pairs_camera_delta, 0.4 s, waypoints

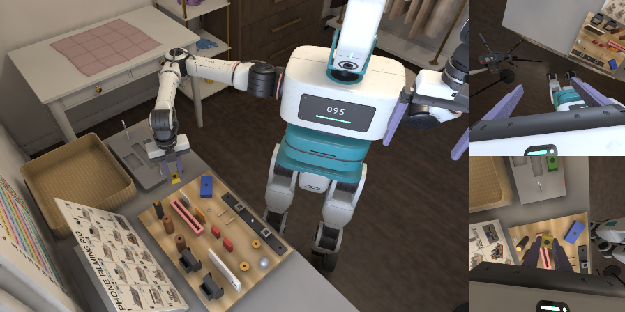R -207 70 1139, 1 67 74, 93 -27 23, 29. L 403 -23 708, 1 67 75, -95 -23 21, 128. Base. Camera 1052, -1 -67 -75

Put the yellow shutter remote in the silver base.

R: position x=-76 y=-108 z=+73 rotation rx=+0.4 ry=-5.5 rz=-6.2 grip=-5 | L: position x=+0 y=+0 z=+0 rotation rx=-0.1 ry=+0.0 rz=+0.0
